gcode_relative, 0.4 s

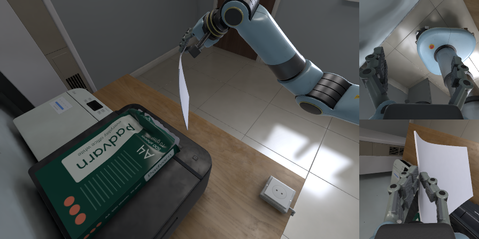R 542 -758 1186, 48 -57 -67, -69 23 -69, 3. L 283 241 759, 0 0 -100, 0 -100 0, 104. Camera 586 -201 1471, -1 -65 -76, -100 6 -4

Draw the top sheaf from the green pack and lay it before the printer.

T1 G91 G1 X11.1 Y0.1 Z-45.2 A0.1 B0.2 C-14.3 S0.3
T2 G91 G1 X0.0 Y0.1 Z0.0
